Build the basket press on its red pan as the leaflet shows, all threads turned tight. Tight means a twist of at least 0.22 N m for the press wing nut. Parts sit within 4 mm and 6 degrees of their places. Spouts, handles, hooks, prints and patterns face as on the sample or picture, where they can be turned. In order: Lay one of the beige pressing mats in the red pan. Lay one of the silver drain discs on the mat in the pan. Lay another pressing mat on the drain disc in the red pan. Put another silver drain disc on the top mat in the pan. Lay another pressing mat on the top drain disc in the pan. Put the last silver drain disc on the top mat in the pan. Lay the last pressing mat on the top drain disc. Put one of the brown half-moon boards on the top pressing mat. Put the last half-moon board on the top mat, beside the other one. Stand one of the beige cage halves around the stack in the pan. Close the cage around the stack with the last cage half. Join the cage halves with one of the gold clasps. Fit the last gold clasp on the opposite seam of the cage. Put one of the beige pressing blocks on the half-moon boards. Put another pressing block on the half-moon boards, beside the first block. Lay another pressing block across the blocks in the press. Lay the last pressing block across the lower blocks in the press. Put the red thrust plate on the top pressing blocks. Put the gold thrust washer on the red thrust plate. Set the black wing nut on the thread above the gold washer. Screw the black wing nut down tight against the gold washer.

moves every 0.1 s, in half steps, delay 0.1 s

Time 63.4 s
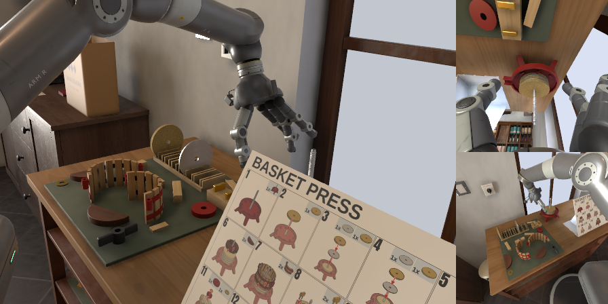C522 R528584468523594473577500563125t500425676i530625657m500573678r470625656e452502411

R437504566539502532500e525488464
R436506568541502533500
R436506565541502533500
R436508565541502533500
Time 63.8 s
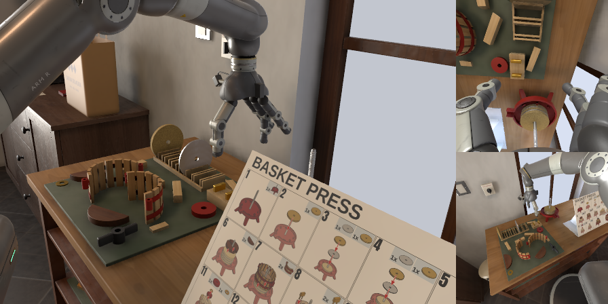C522 R513584484499600501578500563125t500425676i530625657m500573678r470625657e456500405

R435508567541502533500
R436510568541502533500
R437512566540502530500
R441514561538502529500
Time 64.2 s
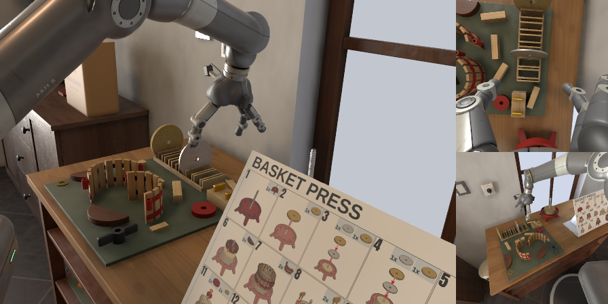C522 R498586499477593530578500562125t500425676i530625657m500573678r470625657e461500398

R445512555534502528500
R460508540527502521500
R475506526517502514500
R486504513510502507500
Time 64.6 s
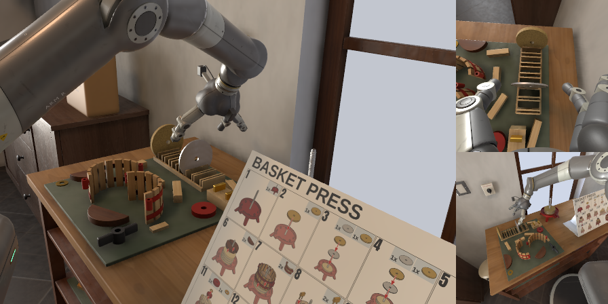C522 R488587510462579549579500561125t500425676i530625657m500573678r470625657e468503394

hold
hold
hold
hold
hold
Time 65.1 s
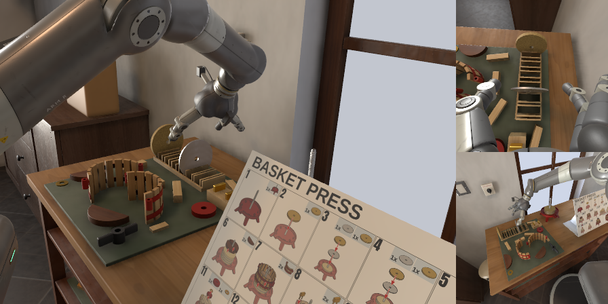C522 R487588511461577551579499561125t500425676i530625657m500573678r470625657e469504393

R498516499
R497532498499498502500
R498548499
R500554500
